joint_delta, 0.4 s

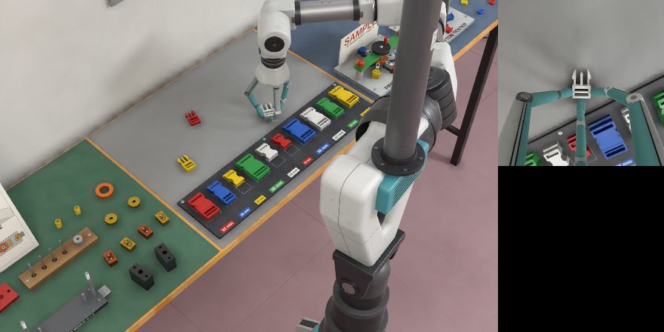R joints 69 67 -76 104 -105 84 13, 481 -319 14, 6 -4 -100, -91 -42 -3, 22, tips 0 -23 200, 20 13 200, -6 3 199. Torso joints 349. Camera -310 765 1362, 41 -51 -76, -79 -61 -1

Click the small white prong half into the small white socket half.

R518512511552517531486485t500510497i490487496m500500500
